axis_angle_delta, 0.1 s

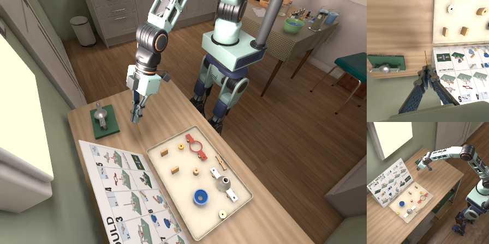R 632 222 197, 41 10 -91, -24 97 0, 2. Base. Camera 698 635 695, -33 -49 -80, -85 53 3

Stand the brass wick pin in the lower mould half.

position: 2.6 -5.0 0.3; rotation: -0.14 -0.18 -0.97 3.1; gripper: 0.0
base: 0.0 0.0 0.0
